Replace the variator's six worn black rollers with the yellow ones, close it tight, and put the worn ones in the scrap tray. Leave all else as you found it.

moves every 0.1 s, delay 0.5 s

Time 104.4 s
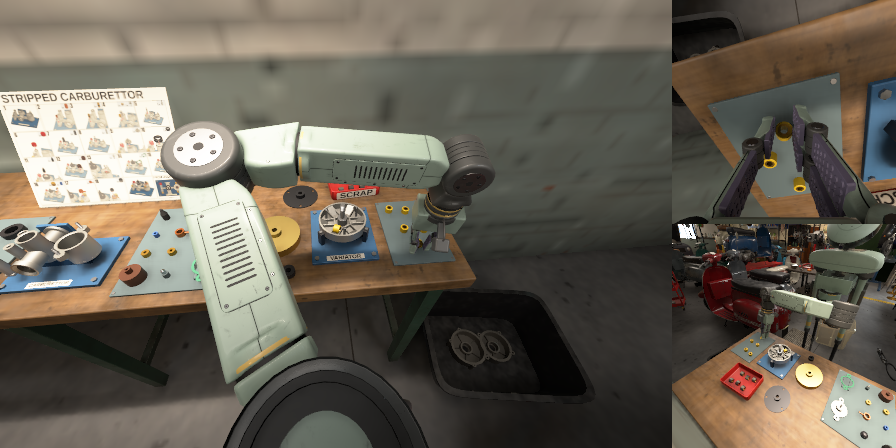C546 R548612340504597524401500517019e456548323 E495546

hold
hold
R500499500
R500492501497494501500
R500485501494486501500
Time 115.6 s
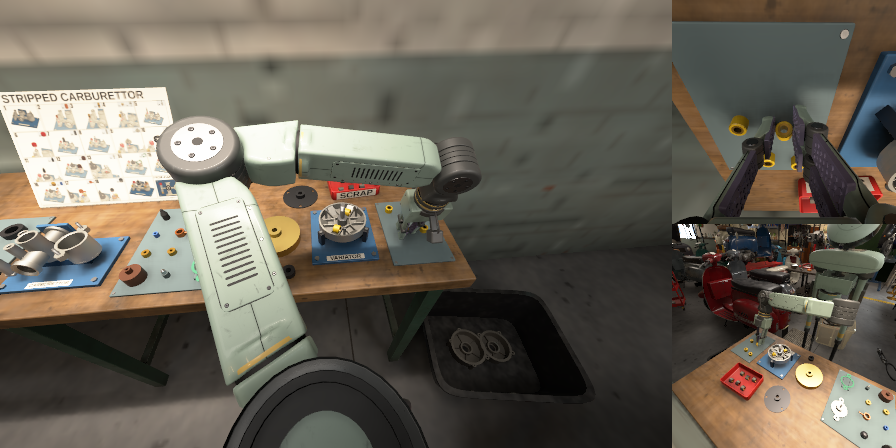C546 R544613353498594533400500491019e456546322 E495546

R501485500500483500500e511506508
R501487501500470500500e521496509
R501492502500459501500
R501495502500454501500
R500496502500453500500
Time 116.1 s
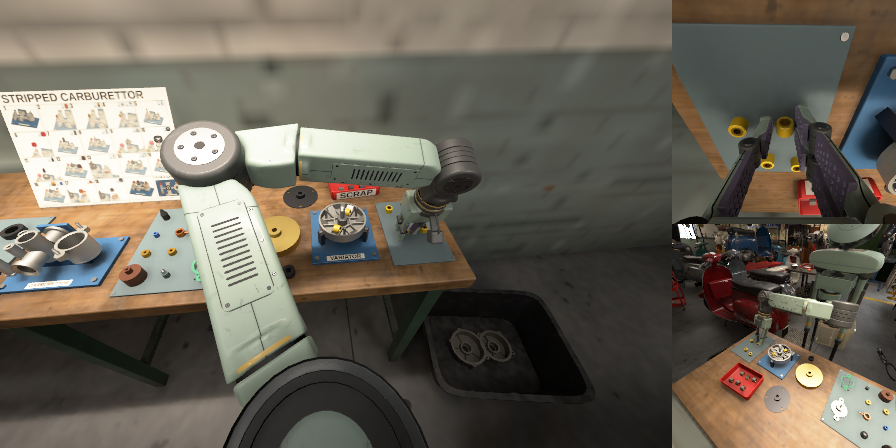C546 R544612353497595532401500489024e456548323 E495546

R499497503500453500500
R498498503500453500500
R496499504500453500500
R495500504500457500500
R497500503500473500500
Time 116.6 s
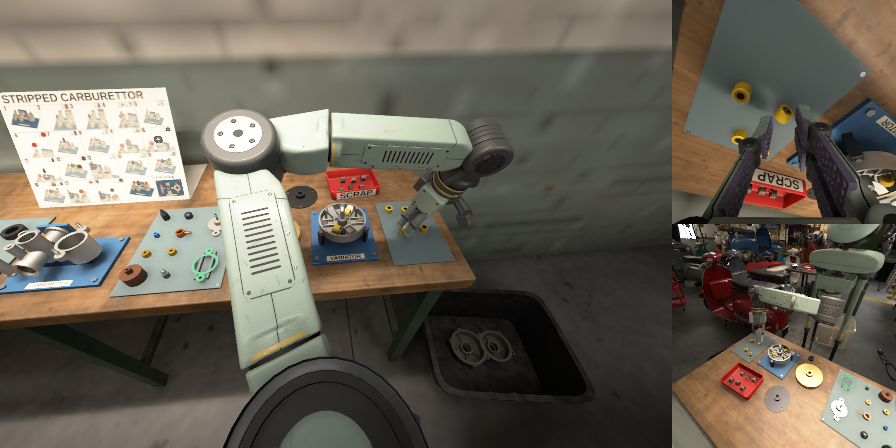C546 R544607353477595523429500429024e467546327 E495546

R499500501501491501500
hold
hold
R499502499
R497505499
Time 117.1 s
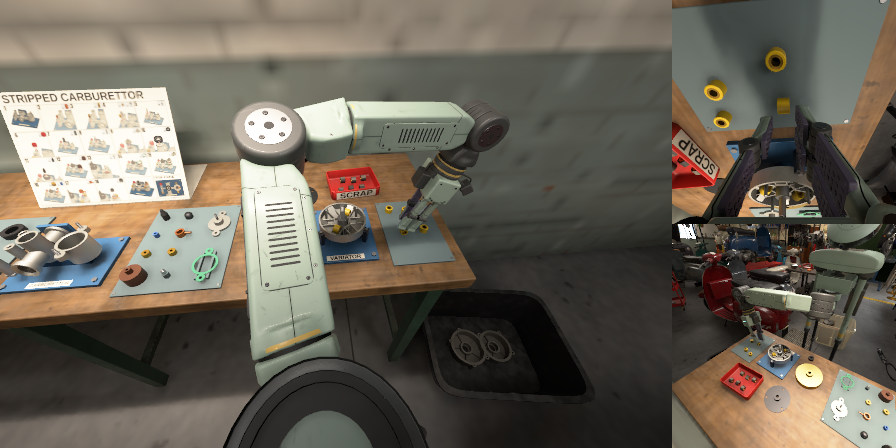C546 R542606355468595498505499400024e476544329 E495546

R498506499
R499507500
R500507500
R500507500
hold
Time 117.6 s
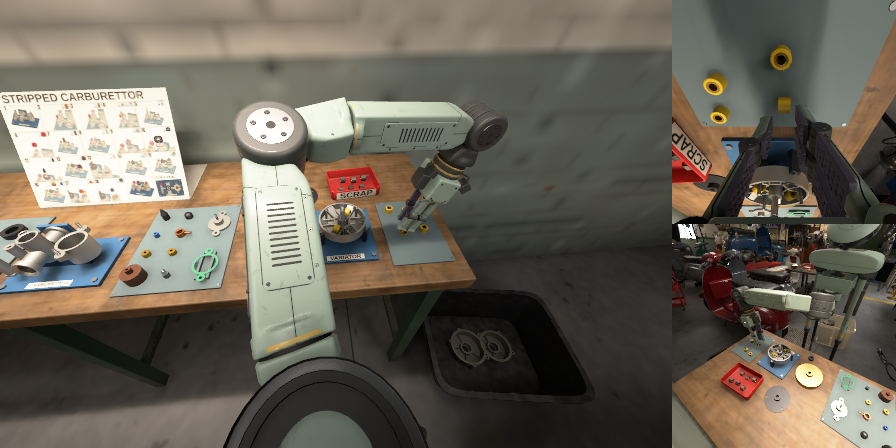C546 R542607355467594498508500400024e476544329 E495546

R500501500500499499487
R500500500
R500500500500500500500
hold
hold
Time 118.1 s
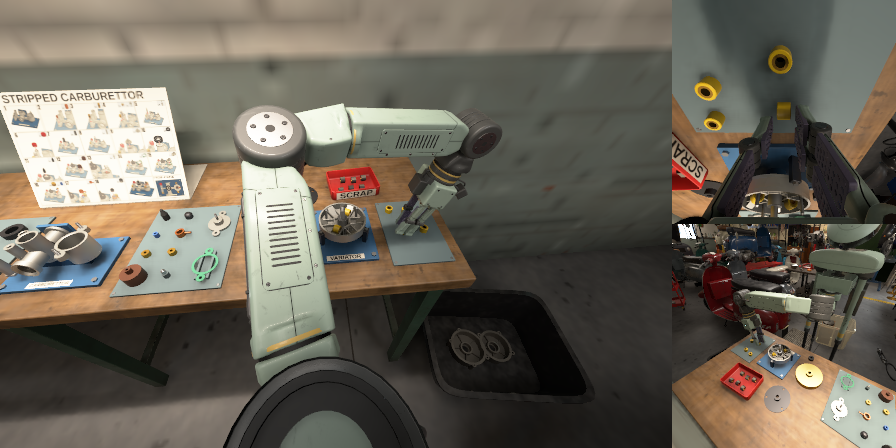C546 R541611355467594497508500400024e476546330 E495546

hold
R500498500
R500485500
R499470500
R496457500
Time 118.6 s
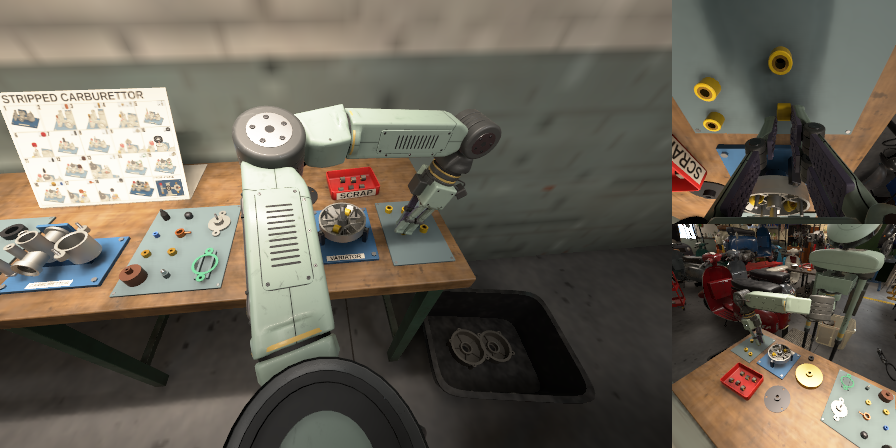C546 R542611355468595497509500400015e475546330 E495546

R490448501
R478451501
R467460501
R454476502
R449496502
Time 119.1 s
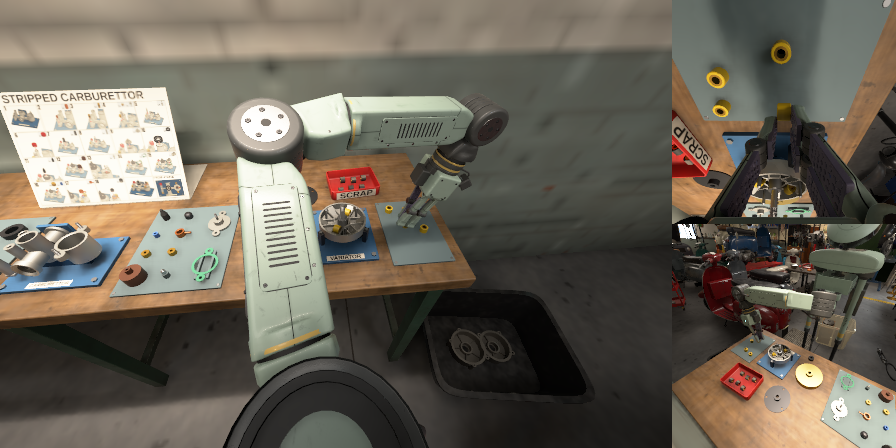C546 R541602355468595498509500400015e475543328 E495546

R456518502
R468534501
R480538500
R489532499
R495517499
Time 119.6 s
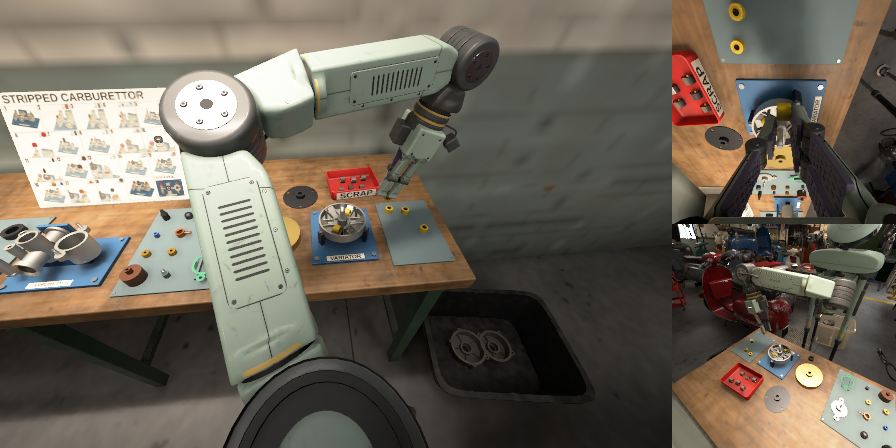C546 R524581356468595498509501400015e465533320 E495546

hold
R500500500
hold
R500501500
R499503499
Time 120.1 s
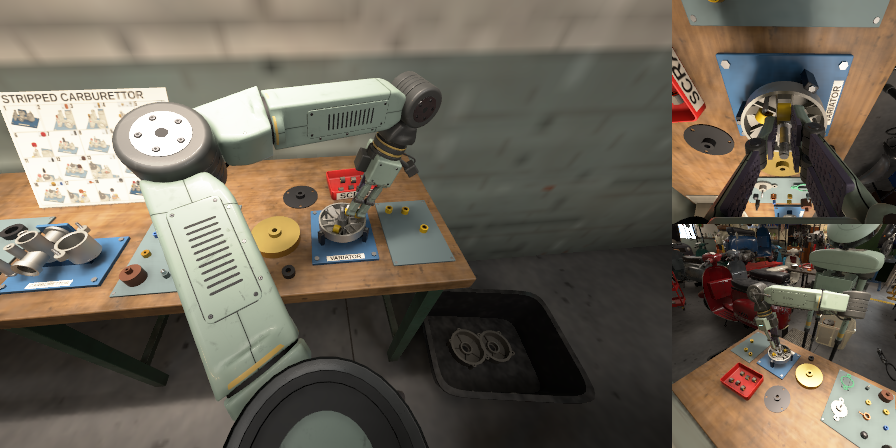C546 R511597356467595497509500400015e451540316 E495546

R498506499
R498508500
R498507500
R499504500
hold
hold
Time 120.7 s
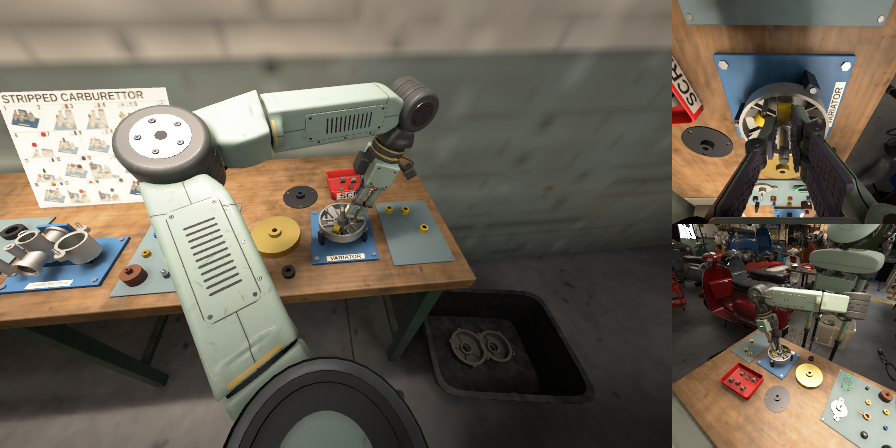C546 R510598356468595497509500400015e450541316 E495546

R500500500500501500510
R500500500500501500504
hold
R500499500
R501495500
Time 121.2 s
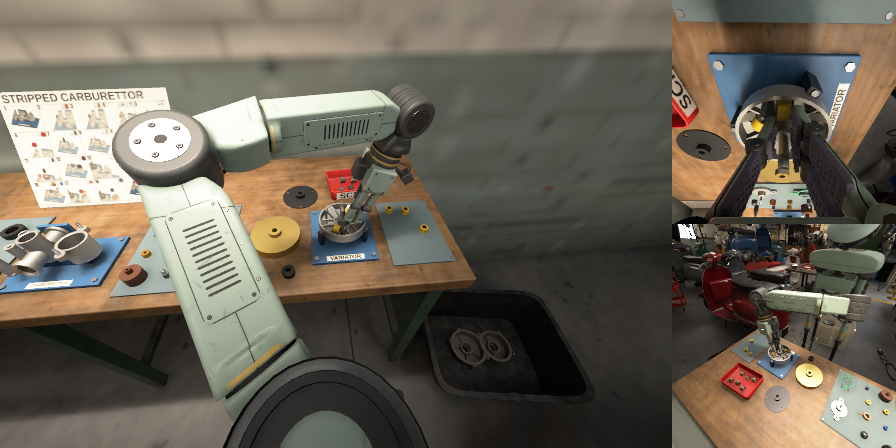C546 R510601356468595497509500400015e449542316 E495546

R505482501
R509469501500499500500
R515459501500496498500
R521457502501490494509
R528472503503480488500
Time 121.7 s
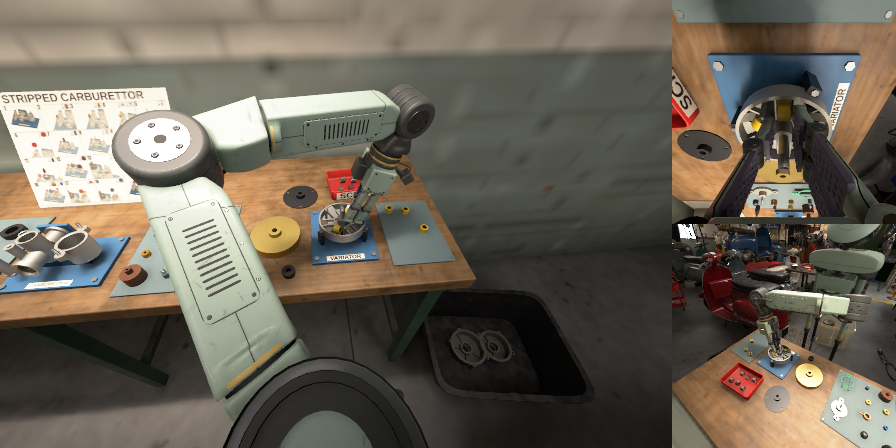C546 R510601356468595498508500400019e449542316 E495546

R535489503505471483500
R536500502508466481500e492513503
R532503501511465482500e485519502
R530506500513465483500e483521501
R530508499515465484500e486521502
